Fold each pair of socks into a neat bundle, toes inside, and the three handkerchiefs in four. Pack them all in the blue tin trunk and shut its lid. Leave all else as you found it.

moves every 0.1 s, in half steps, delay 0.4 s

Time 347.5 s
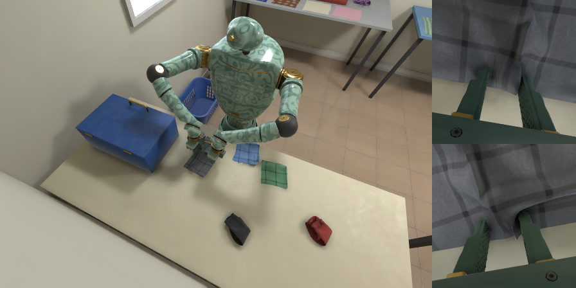C557 R477739395505600497447500415035e433645441 L500739382488599507552501585032e571653372

R500504500500500500497
L501504502500500500497
R499504498500500500497
L501504502500500500497
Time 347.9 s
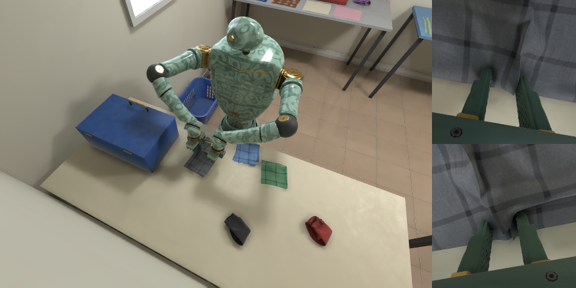C557 R477739395505600497447500415029e433645441 L500739381488599507552500585026e571654372

R498504501498498501497
L503504500502500499497
R498504501500500500497
L500504500500500500497
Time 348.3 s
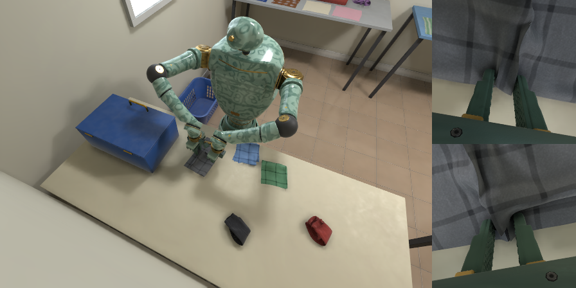C557 R477740395505600498447501415023e433645441 L500739381488599507552501585020e571653372

R499504498500500500497
L501504502500500500497
R500504500498500501497
L502504499500500500497
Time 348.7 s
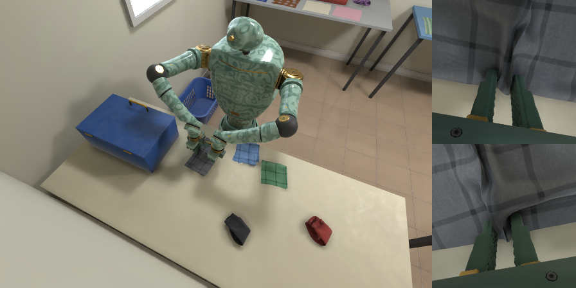C557 R477739395505600498448501415018e432645441 L500739381488599507552500585015e571653372

R498504501500500500497
L502504499502500499497
R499504498500500500497
L501504502
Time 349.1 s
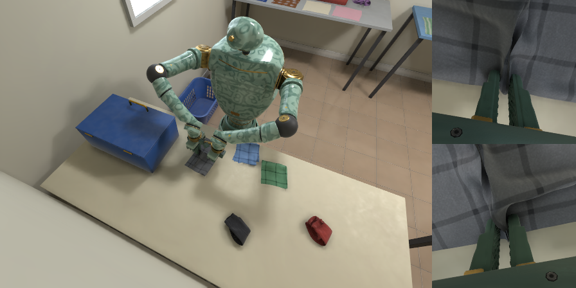C557 R477739395505600497448500415012e433645441 L500739382488599507552500585008e571653372

hold
hold
hold
hold
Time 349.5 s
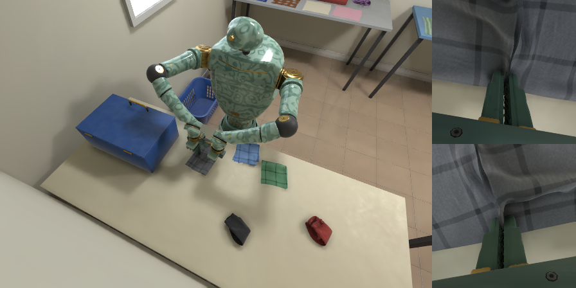C557 R477740395505600498448501415003e432645441 L500739381488599507552500585004e571654372

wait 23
R500496500498500501497 L501496502500500500497
R500484500 L503486500
R500470500 L502472499500498500500
R501460502500498500504 L503462500500498500504
R501458502 L501458502
R500458500 L500458500
R500458500 L502460499
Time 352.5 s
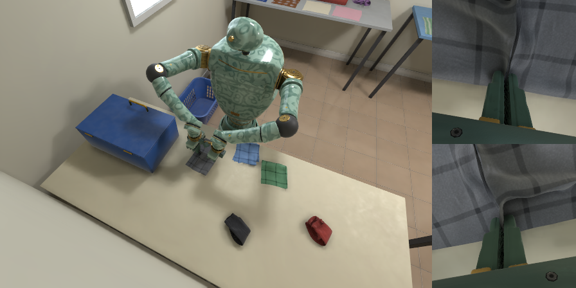C557 R477737395505600497448500415003e432643441 L500736381488599507552500586003e572652372

R500458500500498500500 L502458499500498500500
R500456500 L500456500e502466506
R499456498500498500500 L500456500500496500500e502468506
R499456498500498500500 L502456499e504474505
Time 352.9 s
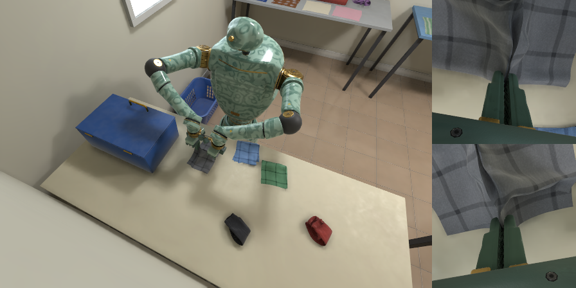C557 R477729395505600497448500414003e432639443 L500728381488599507551500586003e573648372

R500458497501496502500 L500458497500498500500e504476505
R499460496 L499460496499498498500
R499464493500496500500 L499464496499496498500
R495466487496496501500 L497466490497494502500
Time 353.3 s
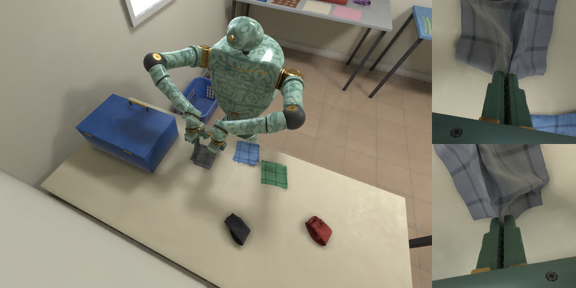C557 R477719394505600497450500414003e431633446 L500718381488599507549500587003e575640373

R491468479494494502500 L492468481495494504500
R488470469494494505500 L489470473492494503500
R485474464492494506500e510488497 L487474467492494503500
R483482462491494505500 L486482465492494503500
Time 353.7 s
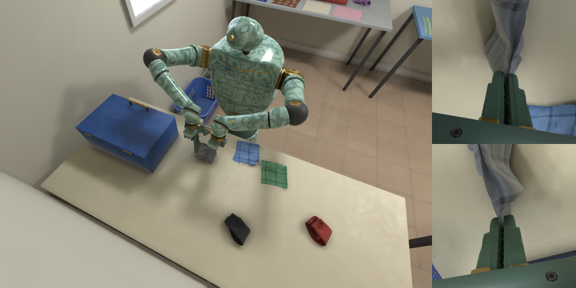C557 R476711392505600496452499412003e432629447 L500710379487599505547501588003e576635375

R483488462492494503500 L485490464491494505500
R483496462492496503500 L485496464490496503500
R483498462491500505500 L486498465491500505500
R485500464491500505500 L486500465491500505500
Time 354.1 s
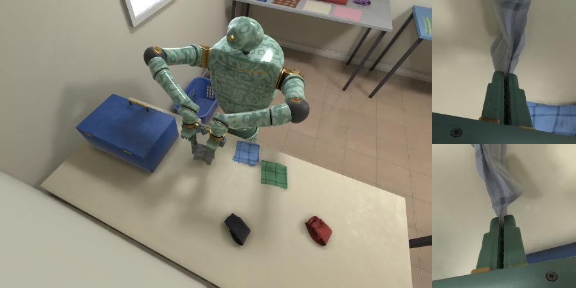C557 R473706386502600492456494410003e433628447 L497705374485599501543506590003e576634375

R485500464491500505500 L485500464491500505500
R482500461490500503500 L482502464491500505500
R482500461490500503500 L482502461491500505500
R482502461491500505500 L482504461491500505500
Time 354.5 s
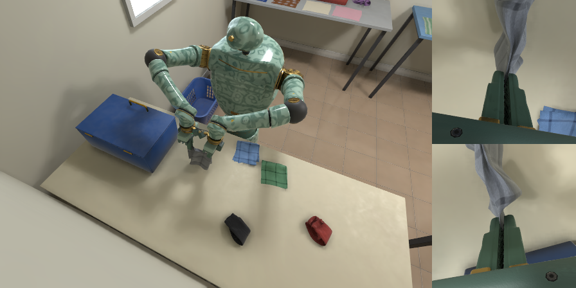C557 R469705377499599486458487410003e434630445 L494705365482598493541514590003e574635375

R482504461491500505500 L482504461491500505500e484508502
R485504468492500503500 L485504468492500503500
R488504479494500502500 L491502479
R494500489 L495500491
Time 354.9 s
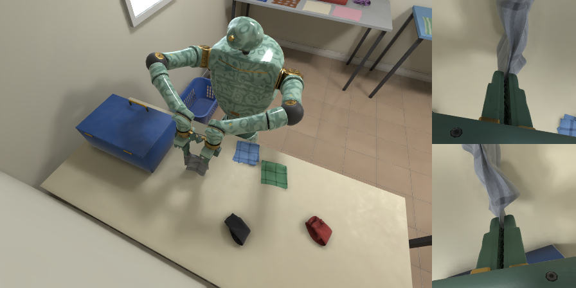C557 R465706369497598480459480411003e436633442 L490705357479597488541520589003e571638375

hold
hold
hold
hold
